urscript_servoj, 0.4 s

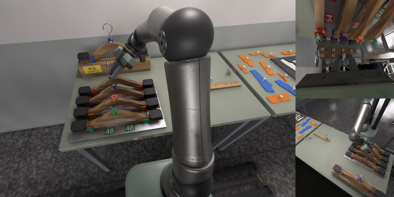R joints -9 25 -2 94 50 85 56, 490 226 218, -33 72 -61, -91 -42 0, 23. Torso joints 422. Base. Camera 6 138 627, 61 -10 -79, -16 -99 0
servoj([-0.1531, 0.4431, -0.0371, 1.6466, 0.8729, 1.4877, 0.9745])
rq_move(201)
set_torso([0.422])
set_base([0.000, 0.000, 0.0000])

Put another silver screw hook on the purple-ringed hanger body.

servoj([-0.0672, 0.5171, -0.0027, 1.7645, 1.0625, 1.4841, 0.7078])
rq_move(255)
